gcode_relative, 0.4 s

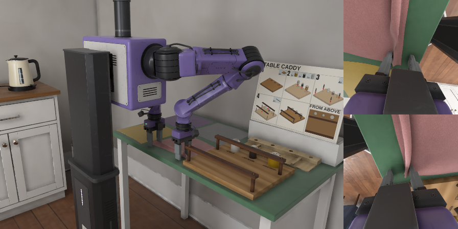R 243 -146 18, 0 0 -100, 100 -1 0, 46. L 246 53 13, 0 0 -100, -100 1 0, 46. Base. Camera -597 -981 567, 65 70 -29, 74 -68 1

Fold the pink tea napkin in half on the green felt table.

T1 G91 G1 X-7.3 Y-0.1 Z-1.3
T2 G91 G1 X-7.7 Y-0.2 Z0.2
